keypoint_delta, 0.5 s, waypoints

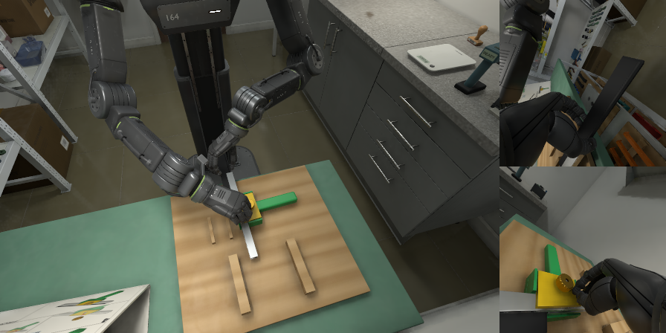R -25 565 285, 33 93 -12, 88 -36 -31, 0, tips 13 40 100, 22 42 104, 4 39 104, -8 35 51, -18 34 46. L -86 582 447, 11 92 -36, 97 -2 26, 29, tips 12 -19 104, 18 -60 105, 4 -60 105, -11 -54 102, -23 -56 92. Base. Camera 613, -2 79 61, 100 2 0

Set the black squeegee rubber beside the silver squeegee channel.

R501503501499501500499501500t496494502i501500500m500503502r500500500l501500500 L500501500505499499496499496t500503500i500498500m500498500r500498500l500498500 B500500500
